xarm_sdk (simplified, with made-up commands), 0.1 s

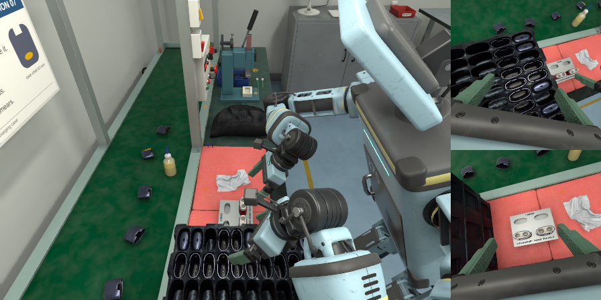R 438 -75 196, 57 0 -82, 0 -100 -1, 110. L 458 190 318, 49 -29 -82, -50 -86 0, 110. Base. Camera 482 557 864, 5 -77 -64, -100 -5 -2
right.set_servo_cartesian([437.8, -74.5, 196.4, -179.6, -35.1, -0.4])
right.set_gripper_position(850)
left.set_servo_cartesian([458.1, 189.7, 318.4, 179.7, -34.8, -29.9])
left.set_gripper_position(850)
base.move(0.0, 0.0, 0.0)

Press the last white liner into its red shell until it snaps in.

finish()
